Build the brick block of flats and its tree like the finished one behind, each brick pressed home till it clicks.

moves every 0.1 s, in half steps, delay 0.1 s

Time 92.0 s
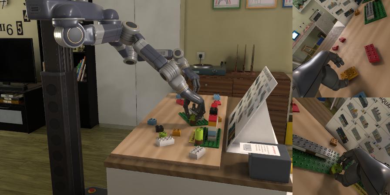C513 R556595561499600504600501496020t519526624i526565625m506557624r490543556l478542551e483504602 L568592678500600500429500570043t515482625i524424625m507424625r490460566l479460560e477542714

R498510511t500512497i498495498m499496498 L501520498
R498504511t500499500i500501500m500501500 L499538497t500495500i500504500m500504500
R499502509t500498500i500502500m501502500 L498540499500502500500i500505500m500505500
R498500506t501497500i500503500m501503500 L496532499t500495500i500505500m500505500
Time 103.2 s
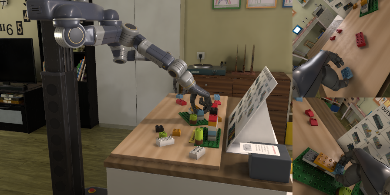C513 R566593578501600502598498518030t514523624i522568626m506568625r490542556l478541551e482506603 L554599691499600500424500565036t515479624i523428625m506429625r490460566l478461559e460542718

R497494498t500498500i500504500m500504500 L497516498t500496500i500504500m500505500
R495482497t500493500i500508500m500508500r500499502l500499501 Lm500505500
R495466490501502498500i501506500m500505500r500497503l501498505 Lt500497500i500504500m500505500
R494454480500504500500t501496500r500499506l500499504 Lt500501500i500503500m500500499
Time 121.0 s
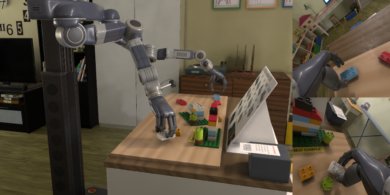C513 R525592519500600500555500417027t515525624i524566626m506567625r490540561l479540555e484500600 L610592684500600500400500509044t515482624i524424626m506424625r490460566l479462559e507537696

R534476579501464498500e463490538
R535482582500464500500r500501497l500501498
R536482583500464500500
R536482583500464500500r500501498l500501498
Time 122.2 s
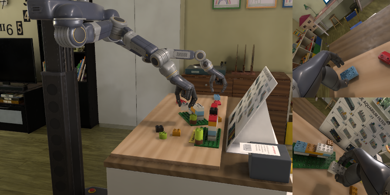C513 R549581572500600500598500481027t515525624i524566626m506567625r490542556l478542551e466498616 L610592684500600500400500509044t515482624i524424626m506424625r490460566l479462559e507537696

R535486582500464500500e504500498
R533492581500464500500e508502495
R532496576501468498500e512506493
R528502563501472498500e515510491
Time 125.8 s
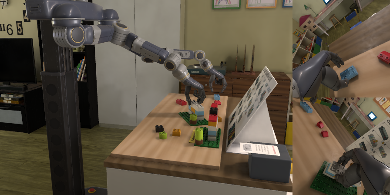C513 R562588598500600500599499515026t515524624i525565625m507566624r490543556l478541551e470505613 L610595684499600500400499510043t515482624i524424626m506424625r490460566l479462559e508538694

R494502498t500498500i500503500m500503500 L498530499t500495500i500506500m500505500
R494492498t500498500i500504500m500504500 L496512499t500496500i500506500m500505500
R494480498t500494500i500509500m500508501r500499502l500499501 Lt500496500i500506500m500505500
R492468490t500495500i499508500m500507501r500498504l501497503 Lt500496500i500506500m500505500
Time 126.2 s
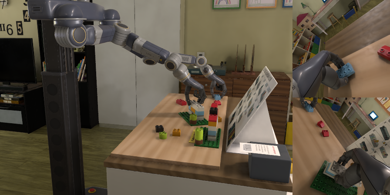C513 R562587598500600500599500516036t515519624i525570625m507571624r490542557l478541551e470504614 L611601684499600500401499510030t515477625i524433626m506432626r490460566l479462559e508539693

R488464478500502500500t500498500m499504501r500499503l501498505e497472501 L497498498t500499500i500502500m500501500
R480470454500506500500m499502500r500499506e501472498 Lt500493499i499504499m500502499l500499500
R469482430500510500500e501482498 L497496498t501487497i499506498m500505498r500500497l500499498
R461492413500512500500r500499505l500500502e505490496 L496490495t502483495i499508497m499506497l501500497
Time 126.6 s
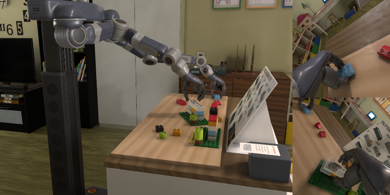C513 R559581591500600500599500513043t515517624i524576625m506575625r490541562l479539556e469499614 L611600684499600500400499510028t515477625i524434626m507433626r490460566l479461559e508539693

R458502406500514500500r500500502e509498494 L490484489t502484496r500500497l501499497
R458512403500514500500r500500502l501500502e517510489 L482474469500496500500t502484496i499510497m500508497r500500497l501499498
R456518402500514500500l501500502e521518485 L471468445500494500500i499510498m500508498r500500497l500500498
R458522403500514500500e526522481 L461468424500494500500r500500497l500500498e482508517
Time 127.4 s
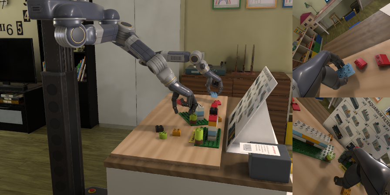C513 R540588547500600500600500491043t515517624i524576625m506576625r490540566l479539559e478506607 L597590657500600500400500501027t515476624i524434626m506434625r491460558l479459552e502544696

R465520418500512500500e532530466 L450476401501492503500r499499499l500499499
R473514439500508500500 L450474401499492502500
R481510464500506500500 L449476402500492500500
R490502482 L449474402500490500500r500499499l500500499
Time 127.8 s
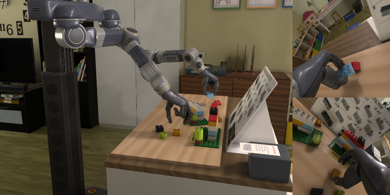C513 R535592534500600500599500484043t515517624i524576625m506576625r490540566l479539559e483511601 L586585635500600500400500495027t515476624i524434626m506434625r490459557l478458552e506546690

L449476402500490500500e532496451
L450476401500492500500e535490446
L450474401500492500500e536490437
L448474400499492502500e536490430
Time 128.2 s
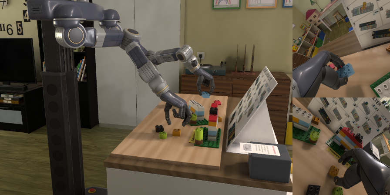C513 R534592533500600500599500484043t515517624i524576625m506576625r490540566l479539559e484512600 L577581617500600500401500489027t515476624i524434626m506434625r490458556l478459551e512545679

L450476401500492500500e535488425
L453480407500492500500e529488423
L459484421500492500500e522488429
L471490445
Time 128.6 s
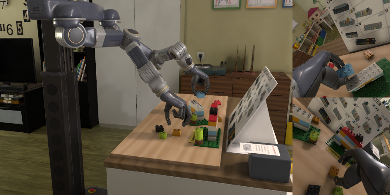C513 R535592533500600500599500484043t515517624i524576625m506576625r490540566l479539559e484512600 L566576594500600500402500481027t515476624i524434626m506434625r490458556l478459551e519542663

L484496470
L492500490
L497500498
hold
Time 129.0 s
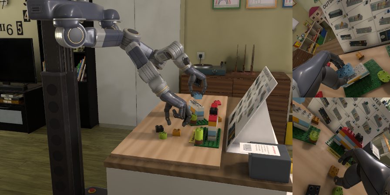C513 R535592533500600500599500484043t515517624i524576625m506576625r490540566l479539559e484512600 L564575590500600500402500481027t515476624i524434626m506434625r490458556l478459551e519542659

hold
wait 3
L499500502500498500500
hold
hold
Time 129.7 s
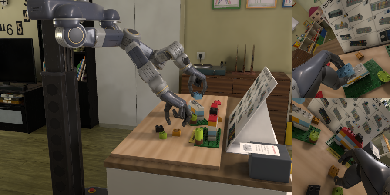C513 R535592533500600500599500484043t515517624i524576625m506576625r490540566l479539559e484512600 L564576590500600500402500480027t515476624i524434626m506434625r490458556l478459551e519542659

hold
L496512499498498499500
L494526501
L495528504498498499500
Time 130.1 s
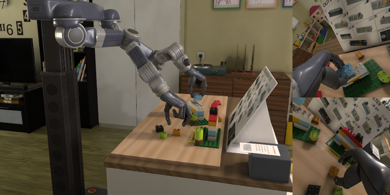C513 R535592533500600500599500484043t515517624i524576625m506576625r490540566l479539559e484512600 L564578590500600499402500480027t515476624i524434626m506434625r490458556l478459551e518544660

L496522502
L497516501
L498512499
L500506500
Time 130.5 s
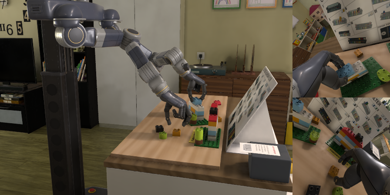C513 R534592533500600500599500484043t515517624i524576625m506576625r490540566l479539559e484512600 L564582591500600498402500479027t515476624i524435626m506434625r490458556l478459551e517546660

L497504501
hold
hold
L497510501t503473492i498515495m499512495r500499501l501500501
L497516501t505460484i497522492m499518492
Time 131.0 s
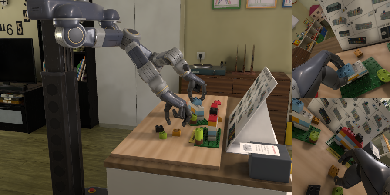C513 R534592533500600500599500484043t515517624i524576625m506576625r490540566l479539559e484512600 L564583591501600498402500479026t515476624i524435626m506434625r490458556l478459551e516546660

L497522501t506457481i496523491m499520491r500499500
L497526501
L497532501t505457481l500500499
L499532502
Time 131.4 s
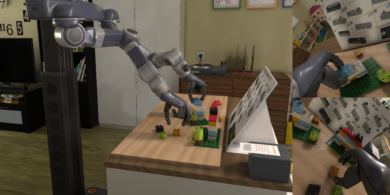C513 R534592533500600500599500484043t515517624i524576625m506576625r490540566l479539559e484512600 L564584590501600498402501479025t514475624i522435625m506435625r490457557l479458552e516547660

L498532503
hold
hold
R488500492500504500500 L498516503t503477493i500512496m500510496e502498501
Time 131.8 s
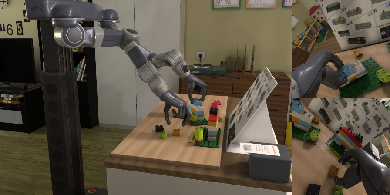C513 R534592533500600500599500484043t515517624i524576625m506576625r490540566l479539559e484512600 L564584590502600498402501479025t514475624i522436625m506435624r490457556l478458551e516547660

R472500484500510500500 L498504503t500499500i500500501m500500501
R453500474500518500500 L497502501t500501500i499499500m500499500
R436498466500522500500 L496500502t500502500i499497500m500497500
R442498472500518500500e501500498 L494492501t500502500i499496500m500496500
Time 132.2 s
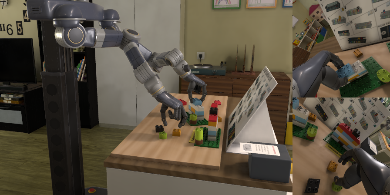C513 R525592528500600500596500472043t515517624i524576625m506576625r490540566l479539559e483513601 L564584590500600498402500479030t514479624i522434626m506433625r490457556l478458551e517546660

R462498482500512500500 L497480501t500505500i500492500m500492500r500501502l500501501
R480500490 L502466497i501492500m500493500r500502504l500502505
R493500496500502500500 L511460490t501503500i502495499l500501504
R498500499 L531466477500498500500t501500500r500503504l500501503
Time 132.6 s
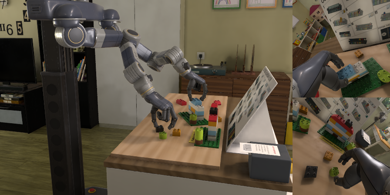C513 R520592525500600500594500467043t515517624i524576625m506576625r490540566l479539559e483513601 L564579590500600498402500479042t514483624i522426626m506426625r490459559l478460554e518543659

L552480464i501499500m500499500r500502504
L564508456502496501500l501500502e518466443
L567534453r500500502e511472436
L558558459501498498500e500488441
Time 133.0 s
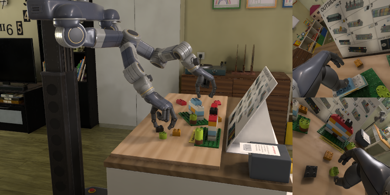C513 R520592525500600500594500467043t515517624i524576625m506576625r490540566l479539559e483513601 L578579581499600500403499477043t515482624i523424625m506424625r490461564l479460557e522537647

L546568470501498498500r500499501l500500502
L528556482r500499501
L514536490r500499501l500500502
L505518496r500500501
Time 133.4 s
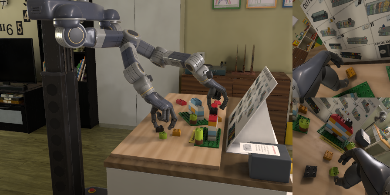C513 R520592525500600500594500467043t515517624i524576625m506576625r490540566l479539559e483513601 L586591576499600501403499476043t515482624i523424626m506424625r490460565l479460559e521537638

L500506500l500501501
hold
hold
L497520501
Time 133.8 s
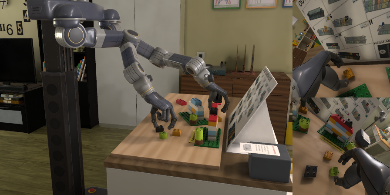C513 R520592525500600500594500467043t515517624i524576625m506576625r490540566l479539559e483513601 L586592576500600500403500476043t515482624i523424626m506424625r490460566l478461560e520537638

L496538502498498499500t500496500i500505500m500503500
L497540501t500495500m500504500
L499530502501500498500t500495500i500505500m500504500
L497518501t500496500i500505500m500504500
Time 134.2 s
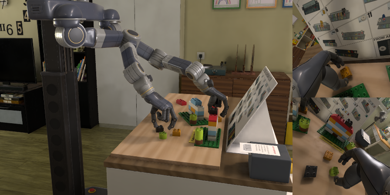C513 R520592525500600500594500467043t515517624i524576625m506576625r490540566l479539559e483513601 L586599576500600500403500475036t515479624i523429626m506428625r490460566l478461560e519540637

Lt500496500i500505500m500504500
Lt500496500i500506500m500504500
Lt500501500i500501500m501504501
Lt500497499i500502499m501500500
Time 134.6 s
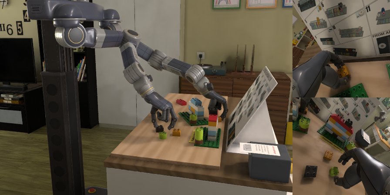C513 R520592525500600500594500467043t515517624i524576625m506576625r490540566l479539559e483513601 L586600576500600500403500475029t515476625i524433626m506432625r490460566l478461560e518540637

Lt501491498i500504499m500502499r500499499l501499499
L497490501t501485497i499507499m499504498r500500497l501500497
L495480504t502484497i499508498m499506498l501500497
L491462511i499509498m500507498r500500497l501500497
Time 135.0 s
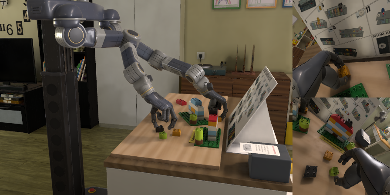C513 R520592525500600500594500467043t515517624i524576625m506576625r490540566l479539559e483513601 L586599576500600500403500475027t515474624i524433626m506432625r490460563l479461557e519540637

L484444518i499510497r500500497l501500497e513488532
L474428526500502500500r500500497
L464422536t501485496r500500497l500500498
L457428544499502502500
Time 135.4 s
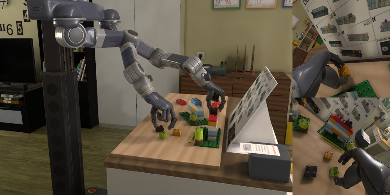C513 R520592525500600500594500467043t515517624i524576625m506576625r490540566l479539559e483513601 L581584582501600500403501476027t515475625i524434626m507433625r491460560l480461554e521539647

L450438551501504503500i499508498r499499497l500499498
L441456557502504501500e494510565
L437474564e485516567
L439492561502502501500t502485496r500499499l500499499e479524562
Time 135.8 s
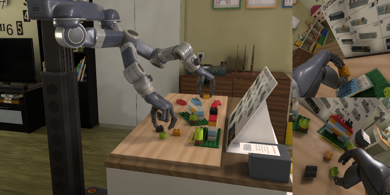C513 R520592525500600500594500467043t515517624i524576625m506576625r490540566l479539559e483513601 L569574594501600500402501478027t515475624i524434626m507433625r490460557l479460552e519541662

L447502552502504501500e475526553
L465506535e480518535
L481506519r500498499l500499499e488510518
L490504505
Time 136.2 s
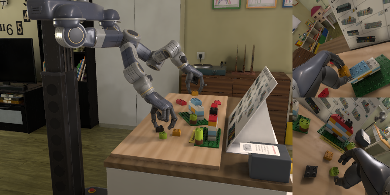C513 R520592525500600500594500467043t515517624i524576625m506576625r490540566l479539559e483513601 L561575602501600500402501480027t515475624i524434626m507433625r490459557l479459551e515545670

hold
L498498499
hold
L497500501
L498512499500496500500
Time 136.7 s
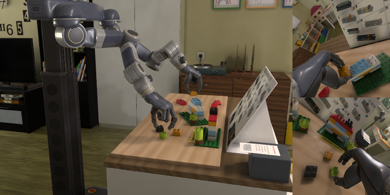C513 R520592525500600500594500467043t515517624i524576625m506576625r490540566l479539559e483513601 L561575603500600500402500480027t515475624i524434626m507433625r490457556l478458551e515545670

L499526497500494500500
L499528497500496500500t503485496m499507497
L498524499
L498518499
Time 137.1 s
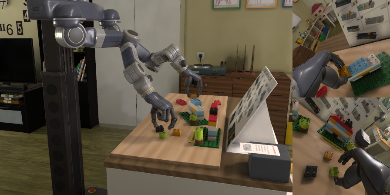C513 R520592525500600500594500467043t515517624i524576625m506576625r490540566l479539559e483513601 L561580602500600500403500477027t516475624i524434626m506433625r490457556l478458551e513548669

L498512499
hold
L497504501
hold
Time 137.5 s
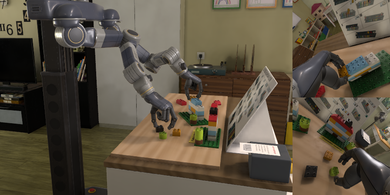C513 R520592525500600500594500467043t515517624i524576625m506576625r490540566l479539559e483513601 L561582602500600500403500477027t516475624i524434626m506433625r490457556l478458551e513549669

hold
L497506501t502480494i498510497m500507497l500500501
L497510501t504467488i497517495m500514495r500500501
L497514501t506458481i497522492m499519492
L497516501t506458481r499500500
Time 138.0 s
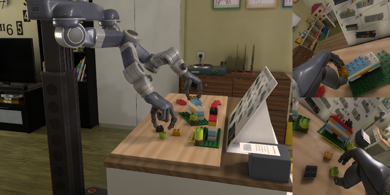C513 R520592525500600500594500467043t515517624i524576625m506576625r490540566l479539559e483513601 L561583602501600500403501477025t515474624i524434625m506434624r490457557l478458552e512549669

L499518502
L499518502l500500499
Lt505458481
L499518502
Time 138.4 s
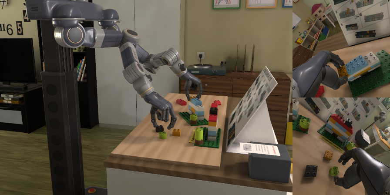C513 R520592525500600500594500467043t515517624i524576625m506576625r490540566l479539559e483513601 L561583602501600500403501477025t515474624i524434625m505434624r489457556l478458551e512549669

hold
hold
R501520498 L499510502t502477493i498511497m500510497
R503536499500502500500 L497502501t501500500i500501500m500501500e504494501
R503528499e485544505 L497502501t500501500i500499500m500499500
